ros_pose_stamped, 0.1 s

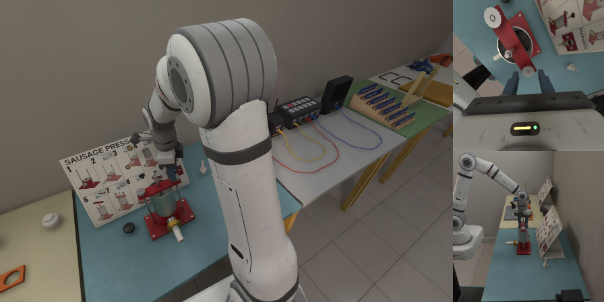R 506 65 244, 0 0 -100, 94 -34 0, 41. Base. Camera -1 114 775, 66 -32 -67, -44 -90 0
pose: {position: {x: 0.5060, y: 0.0651, z: 0.2445}, orientation: {x: 0.819, y: 0.574, z: 0.000, w: 0.000}}
gripper: {position: 0.0408}
base: {forward: 0.0000, left: 0.0000, turn_left: 0.000}

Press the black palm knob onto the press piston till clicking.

pose: {position: {x: 0.5082, y: 0.0668, z: 0.2912}, orientation: {x: 0.835, y: 0.548, z: 0.040, w: 0.018}}
gripper: {position: 0.0658}
base: {forward: -0.0001, left: 0.0000, turn_left: 0.000}
